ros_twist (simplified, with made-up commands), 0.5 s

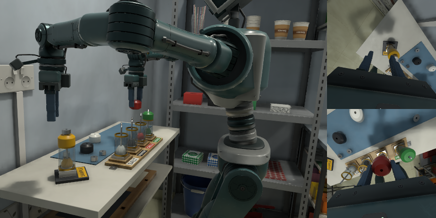R 407 -46 190, -1 0 -100, -16 -99 0, 50. L 468 386 212, 0 0 -100, 51 -86 0, 47. Base. Camera -21 978 369, 28 -94 -18, -96 -29 5

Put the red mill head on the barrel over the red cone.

right_twist: {linear: {x: -0.026, y: 0.005, z: -0.003}, angular: {x: 0.00, y: 0.00, z: 0.00}}
right_gripper: {position: 0.040}
left_twist: {linear: {x: 0.000, y: 0.000, z: 0.000}, angular: {x: 0.00, y: 0.00, z: 0.00}}
left_gripper: {position: 0.047}
cmd_vel: {linear: {x: 0.000, y: 0.000}, angular: {z: 0.000}}
